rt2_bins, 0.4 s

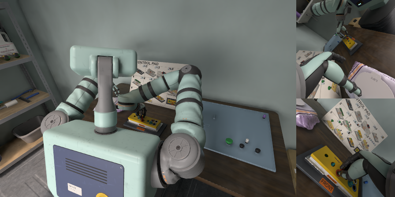R 461 47 826, 7 -1 -100, 98 -17 7, 4, tips 13 29 104, 18 45 106, 4 46 106. L 583 307 879, 0 -1 -100, 13 99 -1, 81, tips 13 10 103, 18 -89 104, 3 -90 105. Base. Camera -127 -263 1342, 78 34 -52, 35 -93 -9

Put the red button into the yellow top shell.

0 128 128 125 129 128 128 255 128 128 128 128 128 128 128 128 128 128 128 128 128 128 128 0 128 128 128 128 128 128 128 128 128 128 128 128
